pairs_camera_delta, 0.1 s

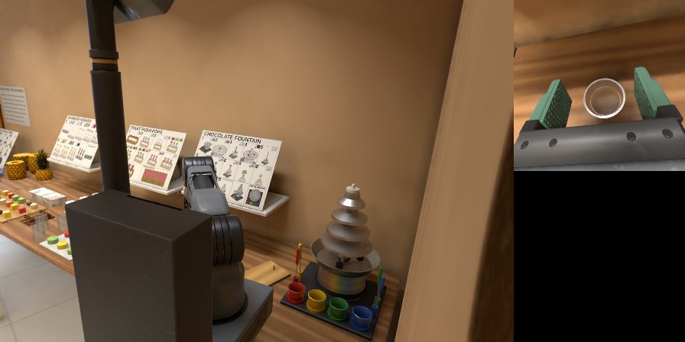R -160 267 1375, 46 15 88, 86 18 -48, 78. Base. Camera 727, 4 -96 -28

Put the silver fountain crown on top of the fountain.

position x=+1 y=+4 z=+2 rotation rx=+0.0 ry=-0.1 rz=+0.0 | base forward=+0 left=+0 turn_left=+0.0
